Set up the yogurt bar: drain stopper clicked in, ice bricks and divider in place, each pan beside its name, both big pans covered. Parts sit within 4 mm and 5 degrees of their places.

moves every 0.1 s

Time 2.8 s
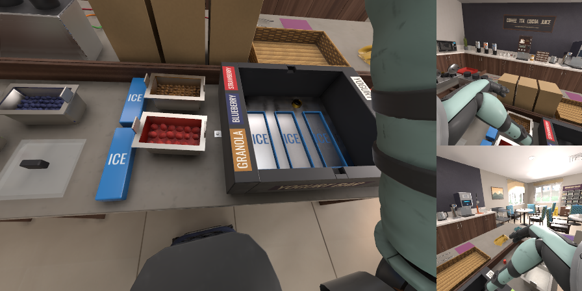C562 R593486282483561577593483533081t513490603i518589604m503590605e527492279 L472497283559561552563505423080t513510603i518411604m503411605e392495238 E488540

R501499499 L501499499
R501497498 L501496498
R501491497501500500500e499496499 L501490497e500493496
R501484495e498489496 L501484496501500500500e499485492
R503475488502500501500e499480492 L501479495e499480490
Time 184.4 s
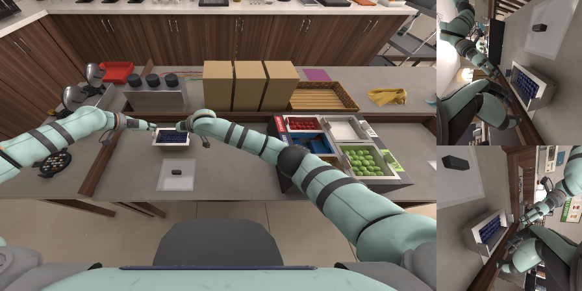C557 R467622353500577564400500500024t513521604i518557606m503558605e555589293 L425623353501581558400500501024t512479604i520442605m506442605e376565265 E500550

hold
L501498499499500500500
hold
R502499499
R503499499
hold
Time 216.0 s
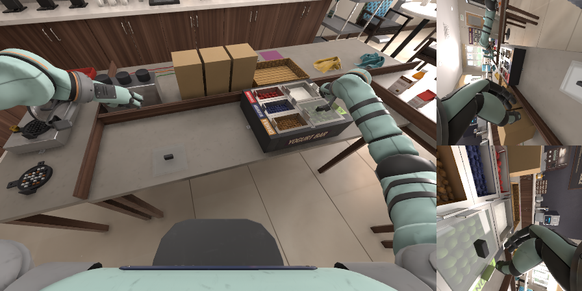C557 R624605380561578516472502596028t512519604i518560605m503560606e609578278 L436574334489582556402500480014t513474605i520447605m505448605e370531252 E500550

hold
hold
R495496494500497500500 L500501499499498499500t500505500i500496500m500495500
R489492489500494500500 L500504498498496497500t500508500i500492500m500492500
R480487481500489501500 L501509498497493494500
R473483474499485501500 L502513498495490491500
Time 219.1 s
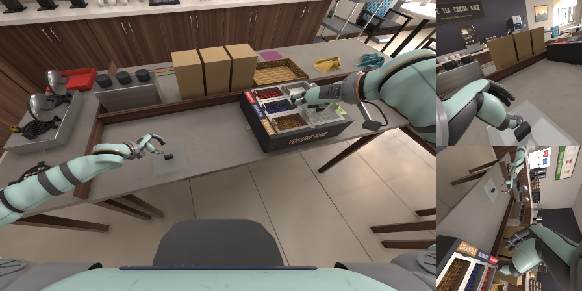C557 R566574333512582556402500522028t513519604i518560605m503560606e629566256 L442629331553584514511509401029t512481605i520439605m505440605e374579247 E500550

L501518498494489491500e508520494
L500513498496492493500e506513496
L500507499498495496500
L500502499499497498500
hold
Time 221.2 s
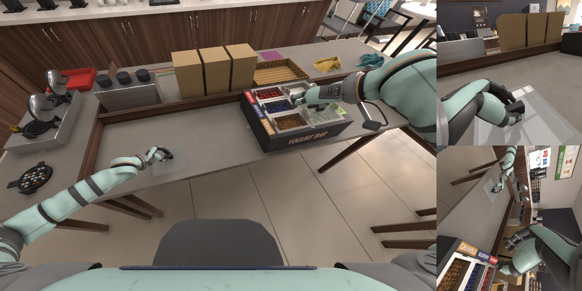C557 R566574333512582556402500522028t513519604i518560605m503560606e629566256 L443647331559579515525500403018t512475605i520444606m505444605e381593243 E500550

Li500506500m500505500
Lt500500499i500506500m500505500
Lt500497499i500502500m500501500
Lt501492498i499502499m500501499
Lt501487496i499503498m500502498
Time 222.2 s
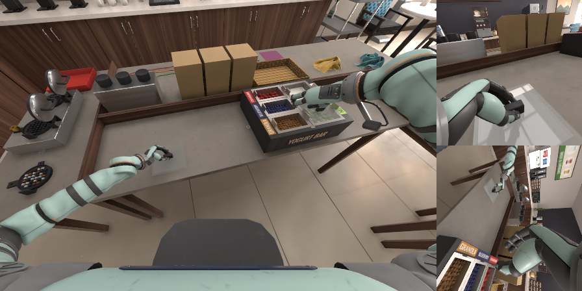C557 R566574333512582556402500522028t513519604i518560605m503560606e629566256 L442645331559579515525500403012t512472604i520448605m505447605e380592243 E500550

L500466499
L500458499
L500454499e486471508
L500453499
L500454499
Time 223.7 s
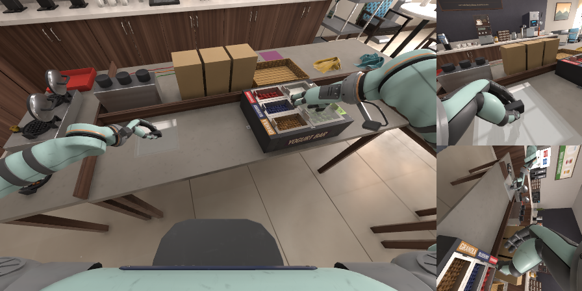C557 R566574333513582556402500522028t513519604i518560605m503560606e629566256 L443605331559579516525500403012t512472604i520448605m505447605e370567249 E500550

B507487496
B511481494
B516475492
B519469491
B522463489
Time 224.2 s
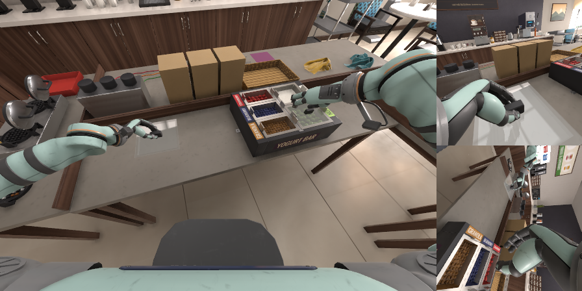C557 R566574333513582556402500522028t513519604i518560605m503560606e627566256 L443605331559579515525500403012t512472604i520448605m505447605e368567247 E500550

B525458487
L501498498 B528454486
B530450485
B532446483
B534443482
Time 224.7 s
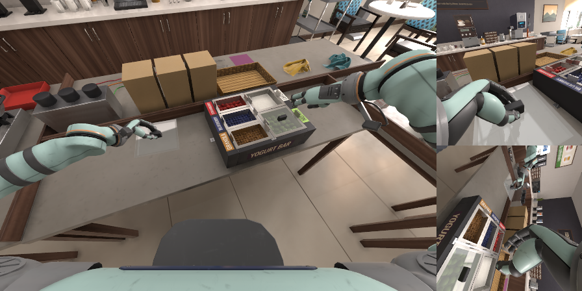C557 R566574333513582556402500522028t513519604i518560605m503560606e626566255 L443605331559579515525500403012t512472604i520448605m505447605e367567246 E500550

B535442482
B536440482
B536439481
B536440481
B535441482
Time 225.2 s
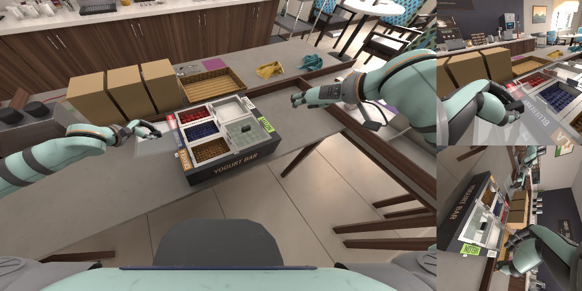C557 R566574332512582556402500522028t513519604i518560605m503560606e625566255 L442605330559579515525500403012t512472604i520448605m505447605e366567245 E500550

B534442483
B533444483
B532447484
B530451485
B527455486
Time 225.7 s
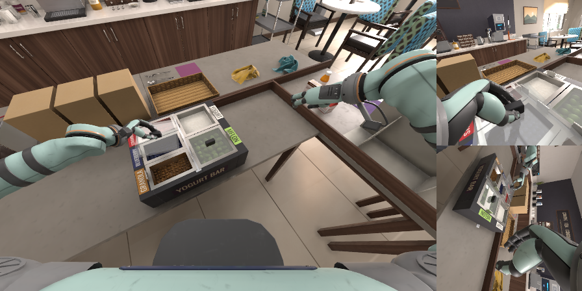C557 R566574332512582556402500522028t513519604i518560605m503560606e625566255 L442605330559579515525500403012t512472604i520448605m505447605e366566245 E500550

Lt503491498 B524460487
B521466489
B517471491
B514477493
B510483495
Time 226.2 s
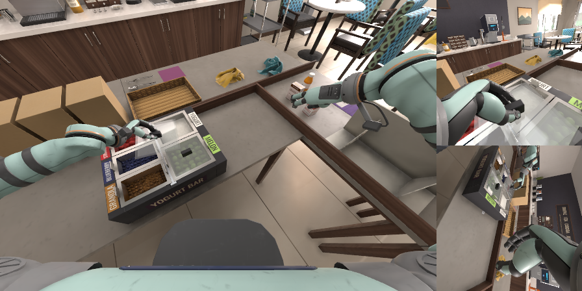C557 R565574332512582556402500522028t513519604i518560605m503560606e628565256 L442605330559579515525500403012t513472605i520448605m505447605e368566248 E500550

B506489497
hold
hold
Lt501491497
hold
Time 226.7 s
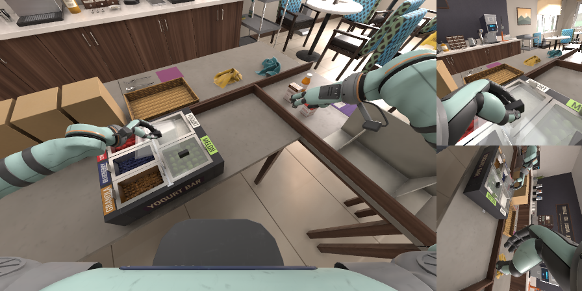C557 R566574332512582557402500522028t513519604i518560605m503560606e629566256 L442605330559579516525500403012t513472605i520448605m505447605e370566248 E500550

hold
hold
hold
hold
hold
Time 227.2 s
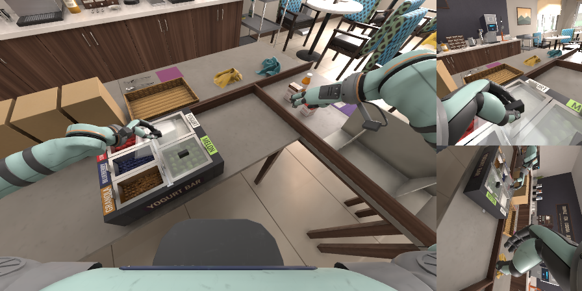C557 R566574333512582556402500522028t513519604i518560605m503560606e628566256 L442605330559579515525500403012t513472605i520448605m505447605e369567248 E500550

hold
L502488507500497500500
L504479517500493500500
L507481528500490500500
L510490537500487500500
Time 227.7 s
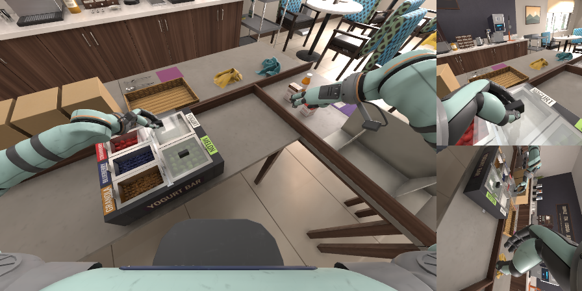C557 R566574333513582556402500522028t513519604i518560605m503560606e629566256 L445599340557579522536500407012t513472605i520448605m505447605e372568256 E500550

L509507536500486500500
L507522530500488500500
L505525520500491500500
L503519511500493500500
L501511503
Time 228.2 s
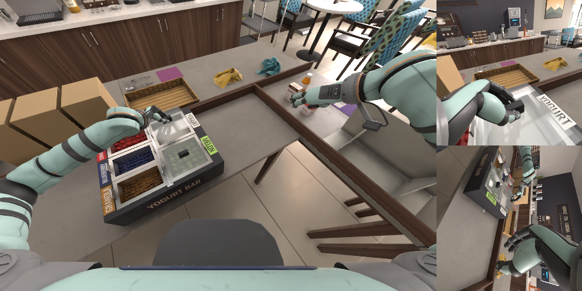C557 R566574332512582556402500522028t513519604i518560605m503560606e629565256 L448609353553579530552499414012t513472605i520448605m505447605e384582267 E500550

L500503500t500491497
hold
hold
L499499499
L499500499501501501500
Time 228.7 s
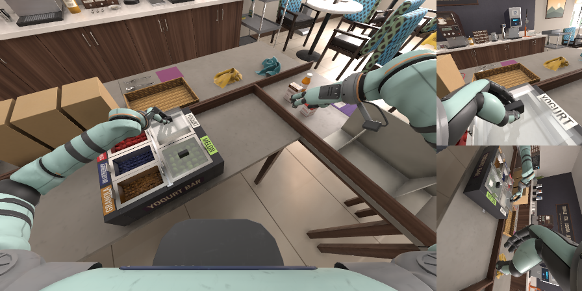C557 R566574332512582556402500522028t513519604i518560605m503560606e628566256 L448610353552579531552499415012t512472604i520448605m505447605e384583267 E500550

L499502498501502501500
L500504498501502501500
L500510498
L500516499500501500500
L499515499
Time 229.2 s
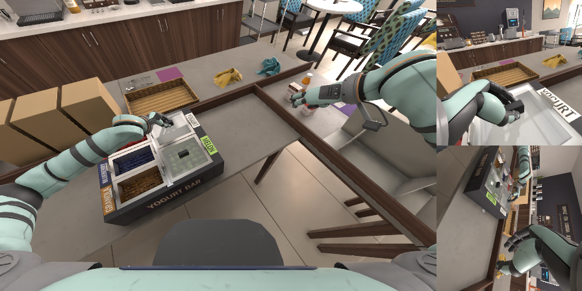C557 R566574332512582556402500522028t513519604i518560605m503560606e629566256 L448615353552580530550501413012t512472604i520448605m505447605e385585265 E500550

L499510499
L500505498
L500503499
hold
hold
Lt501493498i500503499m500503499
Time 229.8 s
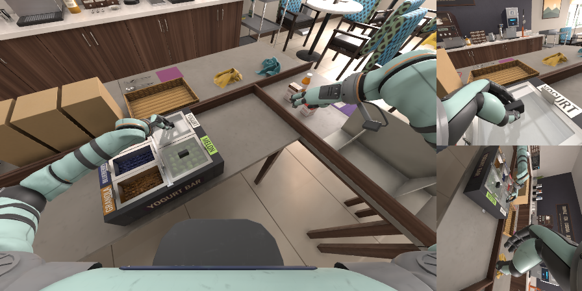C557 R566574333512582556402500522028t513519604i518560605m503560606e628566256 L447619353552580530550500413013t512473605i520447605m506447605e385587265 E500550

Lt500498500i500501500m500501500
Lt500501500i500499500m500499500
Lt500501500i500499500m500499500
Lt500502500i500498500m500498500
Lt500502500i500497500m500497500
Lt500507500i500494500m500494500
Li500496500m500496500
hold
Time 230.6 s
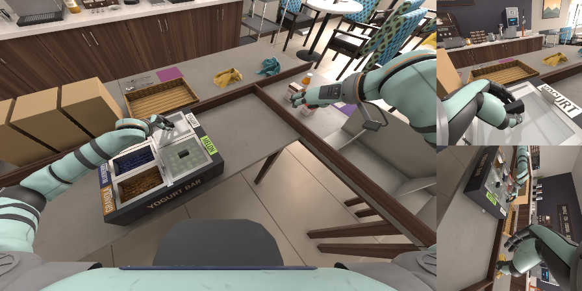C557 R566574332512582556402500522028t513519604i518560605m503560606e628566256 L447619353552580530550500413026t512480605i520441605m506441605e385587264 E500550

hold
hold
L500494499
L500488499
L500479499e495488505
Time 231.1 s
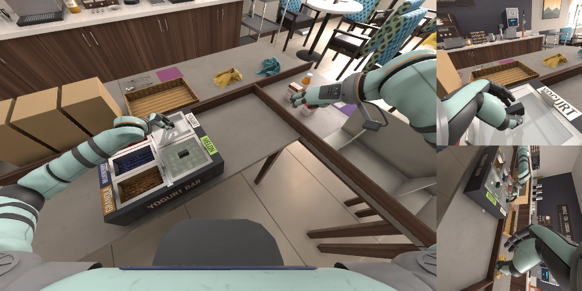C557 R566574332512582556402500522028t513519604i518560605m503560606e629566256 L447617353552580530550500413027t512481605i520441605m506441605e385586265 E500550

L500470498501501500500e494483507
L499468497502504503500
L499472496502507506500
L498479495503510508500
L497486495505512510500
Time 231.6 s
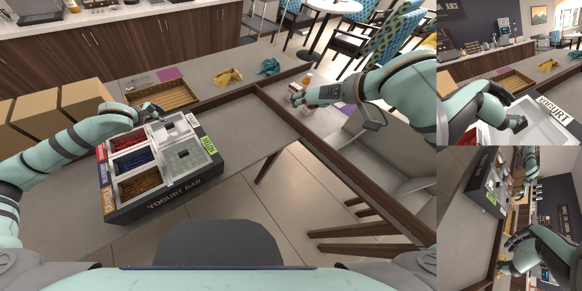C557 R566574332512582556402500522028t513519604i518560605m503560606e628566256 L447603352548583528541507409027t512481605i520441605m506441605e381576267 E500550

L497489494505513510500
L498489493505513510500
L498489494505513511500
L498490494504513511500
L497489494504513511500
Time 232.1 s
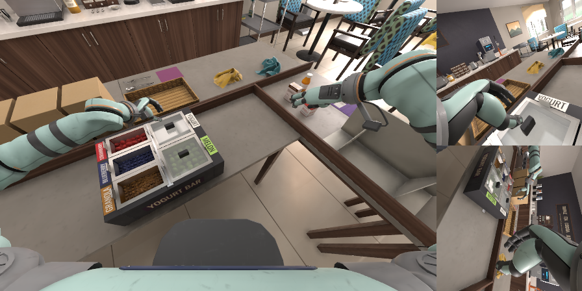C557 R566574332512582556402500522028t513519604i518560605m503560606e629566256 L445598349536590525511523403027t512481605i520441605m506441605e377568265 E500550

L497489494505513511500
L498490493505513510500
L498490493505513510500
L497489493505513511500
L497489493504513511500
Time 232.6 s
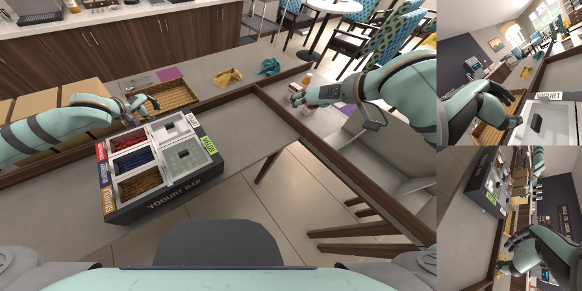C557 R566574333512582556402500522028t513519604i518560605m503560606e629566256 L443593346523593527481531407027t512481605i520441605m506441605e373559262 E500550

L498490494504513511500
L498490494505513511500
L498490493505514510500
L498489493504514510500
L497490493504513511500
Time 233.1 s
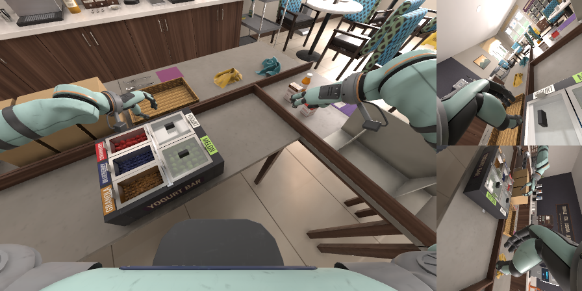C557 R566574333512582556402500522028t513519604i518560605m503560606e629566256 L442588343513594530455533417027t512481605i520441605m506441605e371550260 E500550

L497490493505513511500
L498490493505513511500
L498489493505513511500
L498490493504513511500
L497491493504513511500
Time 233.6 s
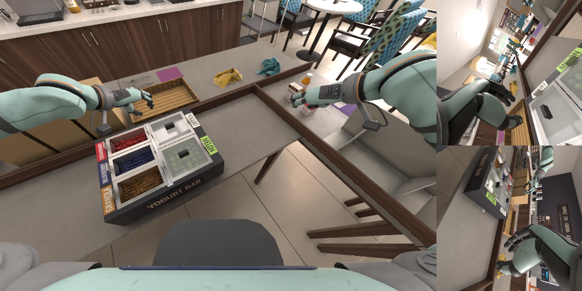C557 R566574333512582556402500522028t513519604i518560605m503560606e629566256 L440583340500592538427526436027t512481605i520441605m506441605e370543258 E500550

L497490493505513510500
L498490492505513510500
L498490492505513511500
L497490493505513511500
L497490493504513511500
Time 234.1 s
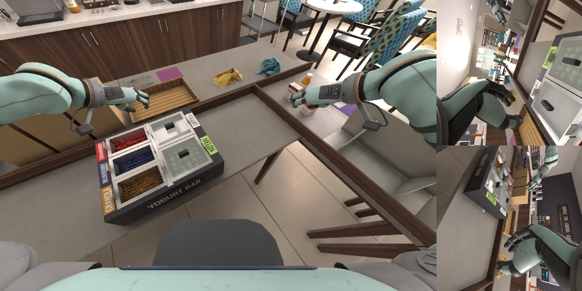C557 R566574333512582556402500522028t513519604i518560605m503560606e629566256 L438578336492587548410515459027t512481605i520441605m506441605e370537255 E500550

L497490493504513511500
L497491493504513511500
L498492494504512510500
L498493495503509507500
L499495497502505504500
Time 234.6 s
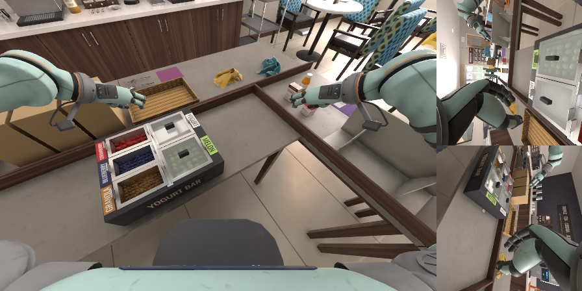C557 R566574333512582556402500522028t513519604i518560605m503560606e629566256 L437574334489582556402501479027t512481605i520441605m506441605e370534253 E500550

L499497498501502502500
hold
hold
hold
hold
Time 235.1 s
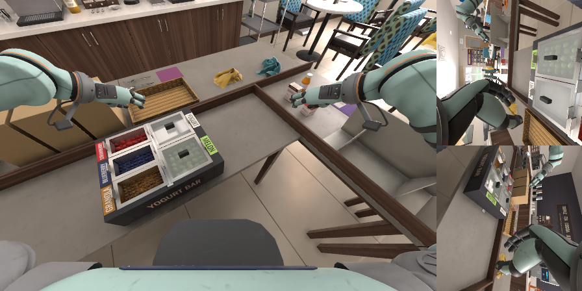C557 R566574333512582556402500522028t513519604i518560605m503560606e629566256 L436574334488582556402500480027t512481605i520441605m506441605e370534252 E500550

hold
hold
hold
hold
hold
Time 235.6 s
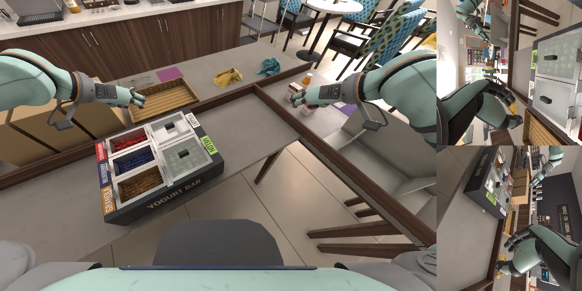C557 R566574333512582556402500522028t513519604i518560605m503560606e629566256 L436574334488582556402500480027t512481605i520441605m506441605e370534252 E500550

done
